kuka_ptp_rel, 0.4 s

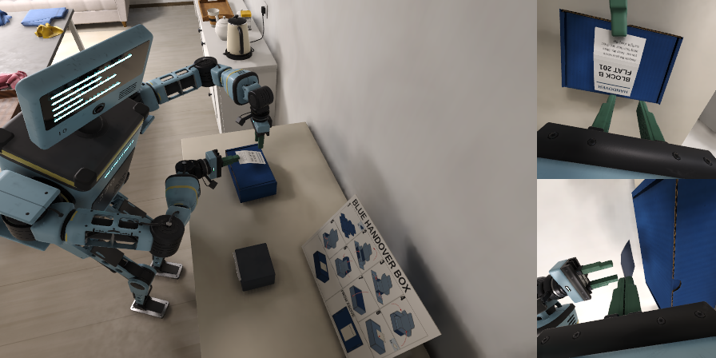R joints 97 -10 -104 94 -19 -67 7, 455 265 139, 75 65 -10, -9 -6 -99, 0. L joints 123 57 -90 94 95 -95 66, 531 346 172, -2 -2 -100, -47 88 -1, 36. Torso joints 387. Base. Camera 736 -560 997, -12 65 -75, 98 20 3

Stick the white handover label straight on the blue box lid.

R: PTP_REL {A1 -2.39, A2 -0.48, A3 -1.14, A4 -2.46, A5 -1.12, A6 1.01, A7 0.63}
L: PTP_REL {A1 -0.01, A2 0.07, A3 0.01, A4 0.03, A5 0.01, A6 0.02, A7 -0.04}
